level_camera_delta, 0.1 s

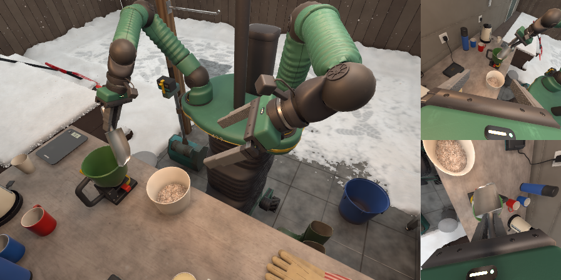R -376 514 589, -42 88 -22, -42 -40 -82, 18. L -4 367 354, -75 62 22, 26 -3 97, 110. Base. Camera 1750, -4 71 70, 100 6 0

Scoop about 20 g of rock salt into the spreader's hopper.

R546521486513517481482 L500500500500500500500 B500500500
